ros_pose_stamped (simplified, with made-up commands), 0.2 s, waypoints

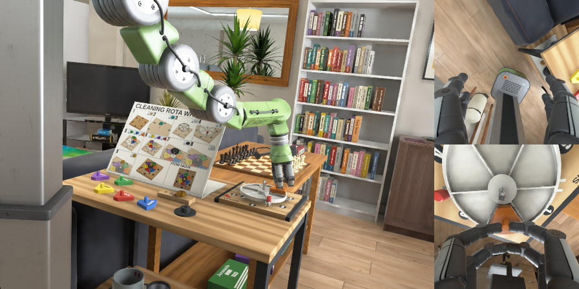R 461 -673 57, -2 -23 -97, 100 -6 0, 6, tips 18 -12 131, 18 10 131, -18 6 129, -18 -6 129. L 409 221 190, 0 1 -100, 37 -93 0, 126, tips 18 74 147, 18 -74 147, -18 -74 147, -18 74 147. Base. Camera -670 -316 422, 97 -10 -20, -9 -99 9
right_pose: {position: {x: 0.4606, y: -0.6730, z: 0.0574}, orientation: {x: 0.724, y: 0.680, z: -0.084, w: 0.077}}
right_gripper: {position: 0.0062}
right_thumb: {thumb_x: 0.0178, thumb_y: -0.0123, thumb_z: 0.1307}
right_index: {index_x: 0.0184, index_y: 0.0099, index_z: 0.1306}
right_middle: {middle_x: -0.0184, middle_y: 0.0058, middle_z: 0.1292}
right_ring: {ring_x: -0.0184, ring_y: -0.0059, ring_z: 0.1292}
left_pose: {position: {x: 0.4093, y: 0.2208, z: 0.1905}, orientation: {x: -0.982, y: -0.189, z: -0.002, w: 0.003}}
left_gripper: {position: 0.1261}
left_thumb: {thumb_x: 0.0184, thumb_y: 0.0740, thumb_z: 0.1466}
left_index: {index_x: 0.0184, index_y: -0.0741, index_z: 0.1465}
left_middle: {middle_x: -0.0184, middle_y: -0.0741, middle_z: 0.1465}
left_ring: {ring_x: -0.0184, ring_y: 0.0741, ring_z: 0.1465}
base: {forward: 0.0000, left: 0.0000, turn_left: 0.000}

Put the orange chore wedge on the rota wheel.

right_pose: {position: {x: 0.4612, y: -0.6716, z: 0.0533}, orientation: {x: 0.724, y: 0.681, z: -0.084, w: 0.078}}
right_gripper: {position: 0.0000}
right_thumb: {thumb_x: 0.0182, thumb_y: -0.0032, thumb_z: 0.1248}
right_index: {index_x: 0.0184, index_y: -0.0056, index_z: 0.1210}
right_middle: {middle_x: -0.0184, middle_y: -0.0071, middle_z: 0.1212}
right_ring: {ring_x: -0.0184, ring_y: 0.0062, ring_z: 0.1212}
left_pose: {position: {x: 0.4092, y: 0.2209, z: 0.1905}, orientation: {x: -0.982, y: -0.189, z: -0.002, w: 0.003}}
base: {forward: -0.0001, left: -0.0001, turn_left: 0.000}
